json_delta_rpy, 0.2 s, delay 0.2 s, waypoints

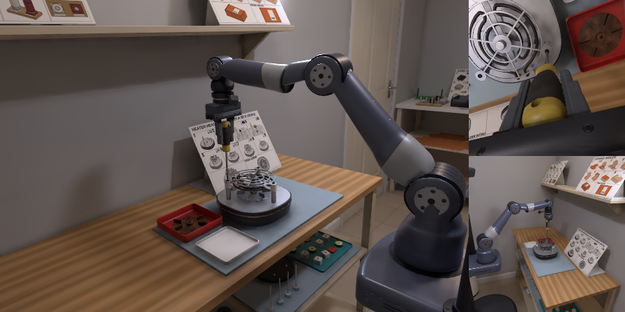R 652 83 285, 1 0 -100, 9 100 0, 33. Base. Camera -108 803 571, 67 -67 -31, -72 -69 -5

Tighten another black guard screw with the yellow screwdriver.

{"arm": {"position": {"x": 0.0, "y": 0.0, "z": -6.0}, "rotation": {"roll": 0.4, "pitch": 0.0, "yaw": -23.6}, "grip": 0.00}, "base": {"forward": 0.0, "left": 0.4, "turn_left": 0.0}}
